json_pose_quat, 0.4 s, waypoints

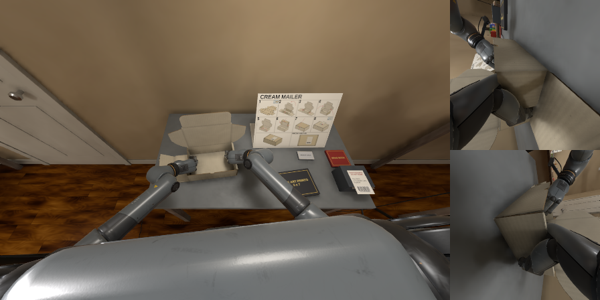R 515 -95 804, 62 -1 -79, 0 100 -1, 4, tips 16 37 123, 24 57 124, 6 58 123, -14 60 120. L 504 139 804, 72 4 -70, -2 100 4, 2, tips 17 -34 123, 24 -53 125, 6 -52 124, -13 -50 120. Base. Head -6 58. Camera 117 -7 1524, 53 -5 -85, -10 -99 0
{"right": {"position": [0.515, -0.095, 0.804], "rotation": [0.327, 0.001, 0.945, -0.005], "gripper": 0.004, "thumb": [0.016, 0.037, 0.123], "index": [0.024, 0.057, 0.124], "middle": [0.006, 0.058, 0.123], "ring": [-0.014, 0.060, 0.120]}, "left": {"position": [0.504, 0.139, 0.804], "rotation": [0.389, -0.002, 0.921, 0.022], "gripper": 0.002, "thumb": [0.017, -0.034, 0.123], "index": [0.024, -0.053, 0.125], "middle": [0.006, -0.052, 0.124], "ring": [-0.013, -0.050, 0.120]}, "base": [0.000, 0.000, 0.000], "head": [-0.103, 1.013]}

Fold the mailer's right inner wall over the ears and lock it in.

{"right": {"position": [0.515, -0.096, 0.800], "rotation": [0.338, -0.007, 0.941, 0.003], "gripper": 0.000, "thumb": [0.019, 0.062, 0.111], "index": [0.023, 0.043, 0.118], "middle": [0.006, 0.052, 0.121], "ring": [-0.014, 0.058, 0.119]}, "left": {"position": [0.494, 0.147, 0.817], "rotation": [0.391, 0.000, 0.920, 0.019], "gripper": 0.016, "thumb": [0.017, -0.026, 0.124], "index": [0.025, -0.065, 0.125], "middle": [0.006, -0.064, 0.124], "ring": [-0.014, -0.060, 0.120]}}
